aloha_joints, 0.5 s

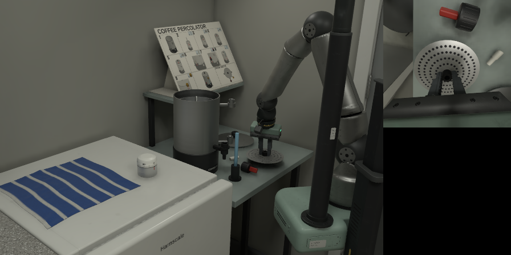R joints -39 19 -14 129 -8 27 64, 414 147 50, 14 -9 -99, 53 85 0, 21. Torso joints 396. Base. Camera -1017 660 686, 93 -14 -34, -15 -99 1
[-0.676, 0.330, -0.250, 2.258, -0.137, 0.473, 1.116, 0.19, 0.396, 0.000, 0.000, 0.000]

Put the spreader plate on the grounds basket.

[-0.702, 0.131, -0.235, 2.122, -0.160, 0.801, 1.083, 0.00, 0.396, 0.000, 0.000, 0.000]
